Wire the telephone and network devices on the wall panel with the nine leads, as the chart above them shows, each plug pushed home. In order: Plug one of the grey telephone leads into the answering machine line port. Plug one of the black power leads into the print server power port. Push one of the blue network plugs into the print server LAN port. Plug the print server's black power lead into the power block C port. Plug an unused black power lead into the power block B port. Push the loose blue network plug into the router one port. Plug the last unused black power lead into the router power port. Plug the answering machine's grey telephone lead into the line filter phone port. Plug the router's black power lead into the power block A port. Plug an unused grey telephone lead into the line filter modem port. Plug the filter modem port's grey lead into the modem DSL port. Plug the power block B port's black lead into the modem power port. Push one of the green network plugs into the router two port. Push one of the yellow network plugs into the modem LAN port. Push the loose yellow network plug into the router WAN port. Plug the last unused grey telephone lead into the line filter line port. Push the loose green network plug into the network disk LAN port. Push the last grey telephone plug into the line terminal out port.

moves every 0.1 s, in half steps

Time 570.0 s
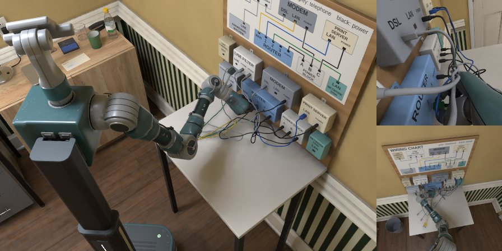C550 R553784516569563536541507409000t507542621i516563627m506545563r490543556l478542551e474764450

hold
hold
R507502519
hold
R507502519
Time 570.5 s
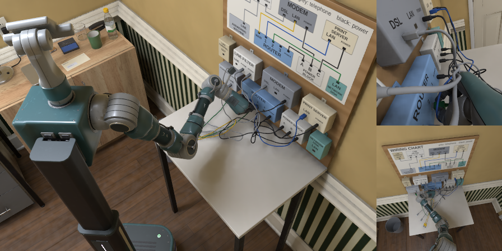C550 R553784517569563536541507409000t506543621i515564627m506545563r490543556l478542551e474763450

hold
hold
R501500507t512524489i507460481
R496498498t512523490i507461482
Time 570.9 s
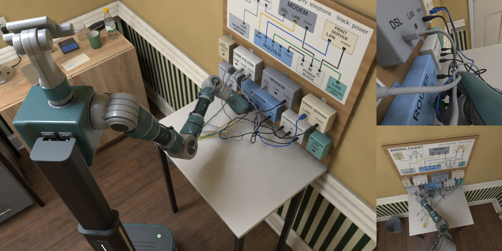C550 R553784517569563537542507409000t507543621i516564627m506545563r490543556l478542551e474764450

R495498497t511515494i505470487m500500502r500499502l500499501
R496498500t509500500i502487495m500499504r500499503l501498505
Rt508489502i500500498m500497508r500498508l500499506
Rt508489503i500502499m500499509r500499505l501498507
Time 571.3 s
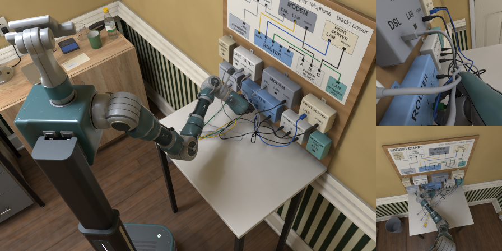C550 R553784516569563537542507410002t512536623i516563626m506543569r490541561l478540556e474764448

Rt507489502i499502499
Rt505491502r500500502
Rt504492501m500500502r500500502l500500501
Ri499500500r500500502l500500501
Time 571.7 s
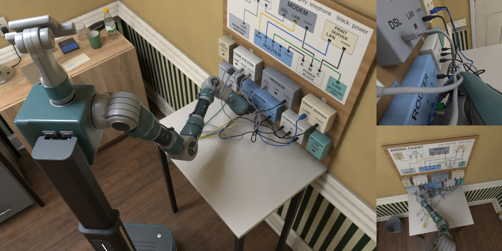C550 R553784516569562537543507410010t515529624i515565625m506543574r490541564l479539559e474764448

R495500496m500500501r500500502
R494504490
R491506487t500504499i500498499
R491506487t499511498i501492498m500500498r500500498l500501498
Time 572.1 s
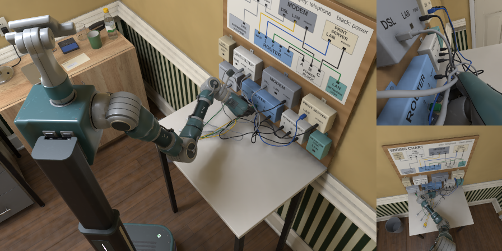C550 R552785515569562538543507410009t517529624i515564625m506543574r490540566l478539560e473765446

R494504490t499516496i502487497m500500497r500500497l501500497
Rt500517494i502485495m500500497
Rt500510497i501492497m500500497r500500497l501501497
Rt501515495i502486495m500500497r500500497l501501497
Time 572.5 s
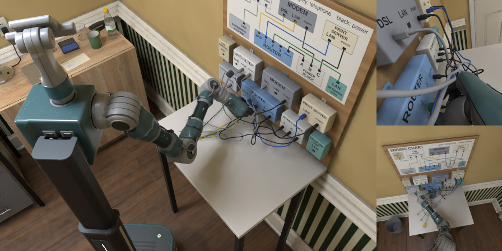C550 R552785514569562538543507410002t516534623i516560624m507543570r490540562l479540556e473765445

R497498496t501518494i503483494m500500497
Rt501519493m500500497r500500497l500500498
Rt501520493i503482493m500500497l500500498
Rm500500497r500501497l500500498
Rm500500497l500501498
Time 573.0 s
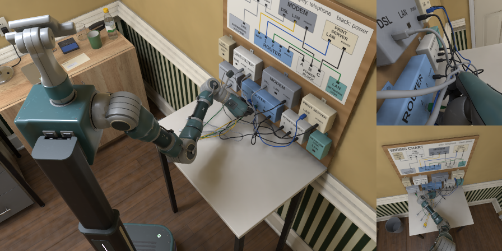C550 R552785514569562538543507410002t516535624i516559624m507544566r490541558l479540553e473765445

hold
Rt502521492i503481492m500501498r500501499l500501499
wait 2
R498498499t502520493i503482493m500501499r499501499
R499496502
R501496503
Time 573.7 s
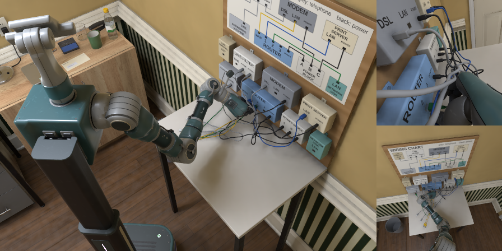C550 R552785514569562537543507410002t515535624i516560624m507545563r490542556l478541551e473765446

R503498504
R501498503
hold
hold
R503498504t503528487i505473487
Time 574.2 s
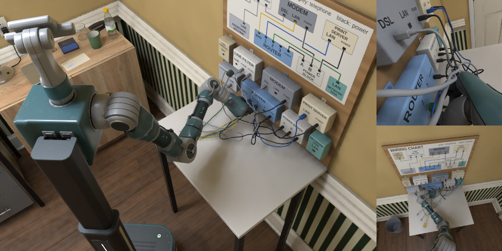C550 R552785514569563537542507410002t515536624i516560625m507545563r489542556l478541551e473765446

R505500504t504531485i506470485
R505498504i506469485
R505498504
Rt505531485
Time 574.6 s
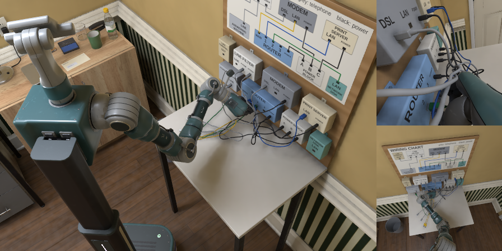C550 R552785515569563537542507410001t514537623i516561625m507545563r489542556l478541551e473765447

Ri506468484
hold
R506500505
R507500508
hold
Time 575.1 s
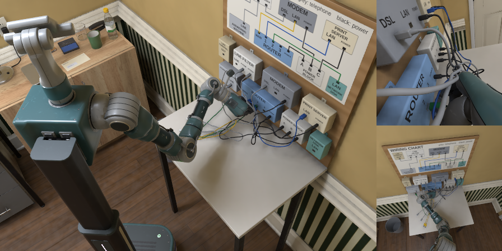C550 R552785515569563537542507410000t514538623i516561625m507545563r489542556l478541551e473765447

hold
hold
R507500508
R510500511
hold
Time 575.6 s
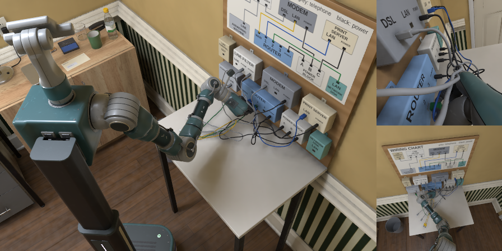C550 R552785515569563537542507410000t513538623i516561625m507545563r489542556l478541551e473765448

hold
hold
R508502511
R509502513
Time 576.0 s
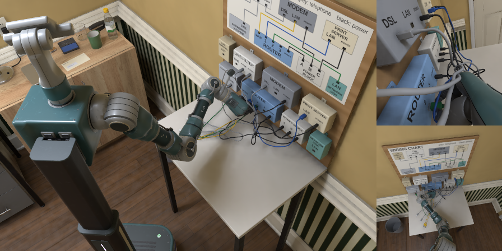C550 R552785515569563537542507410000t512539622i516561625m507545563r489542556l478541551e473764448

R511502514
hold
hold
hold
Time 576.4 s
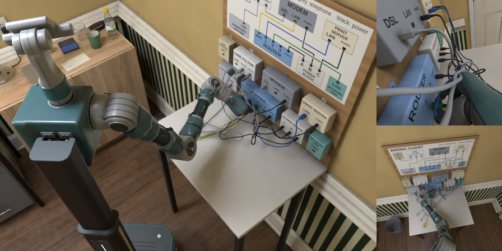C550 R553784516569563537542507410000t511539622i516562625m507545563r489542556l478541551e474764449

R511504514
hold
R511504514
R511504514
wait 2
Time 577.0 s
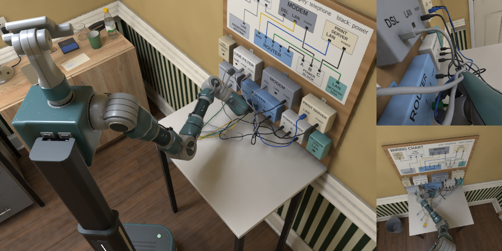C550 R553784516569563537542507409000t510540622i516562625m507545563r489542556l478541551e474764449

R512502517500502500500
R512500517500506500500e511488523
R512500517501506498500
R513500515501502498500
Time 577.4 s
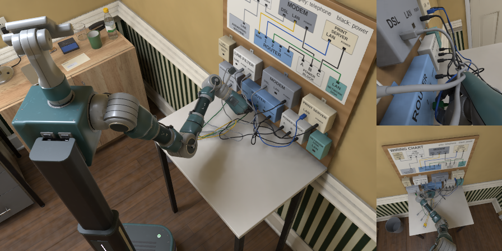C550 R553784516570563534538507408000t509542621i516563626m507545563r489542556l478541551e474763451

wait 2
R511502514
R513502515
hold
R513502515
hold
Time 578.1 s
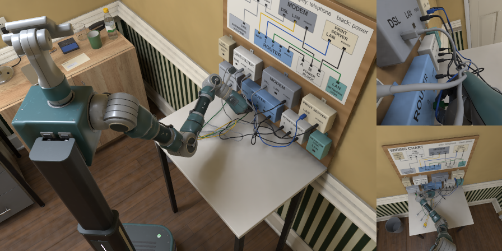C550 R553784517570563533538507408000t508542621i516563626m507545563r489542556l478541551e475763452

hold
hold
R512502517
R514502518
Rt511525488i507464482
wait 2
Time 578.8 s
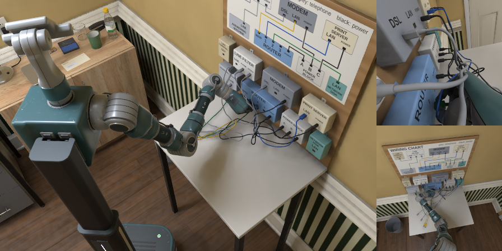C550 R554784517570563533538507408000t507543620i515564626m507545563r489542556l478541551e475763452

R504500506t511523490i507466484
R496498498t510521491i506467485
R496498494t510514495i505475490m500500502r500500502l500500501
R498500490t508500501i502489497m500498506r500499504l501498503
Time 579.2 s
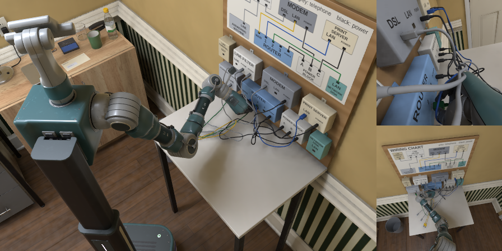C550 R553784516570563534538507408000t508541621i516563626m507545563r489542556l478541551e474764450

R495498487t506489503i498500499m499499508r500499506l501498505
R492500485t505488503i493503500l500499504
R485504484t506490502i496504500m500500506l500500502
R481504489t504493501m500499504r500500502l500500502
